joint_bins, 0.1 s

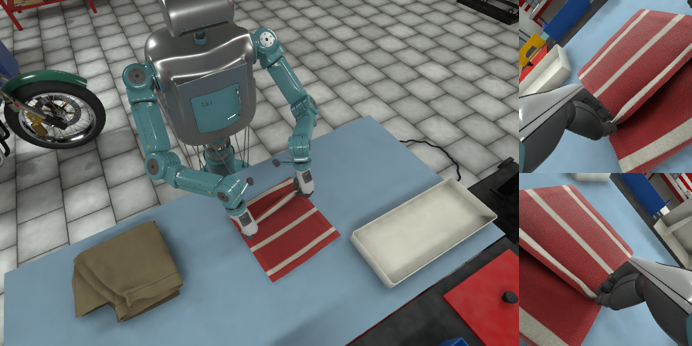R joints 61 11 -45 71 32 -87 28, 595 -107 33, -29 -4 -96, 95 14 -29, 0, tips 15 39 125, 22 50 126, 5 51 125. L joints 53 19 -43 89 28 -96 46, 551 140 31, -29 -3 -96, -95 -10 29, 0, tips 16 -36 125, 22 -50 126, 5 -52 125. Torso joints 271. Base. Camera 1012 -247 956, -53 26 -81, 46 89 -2

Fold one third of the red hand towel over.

128 128 128 128 128 128 128 0 128 128 128 128 128 128 128 128 128 128 128 128 128 128 128 128 0 128 128 128 128 128 128 128 128 128 128 128 128 128
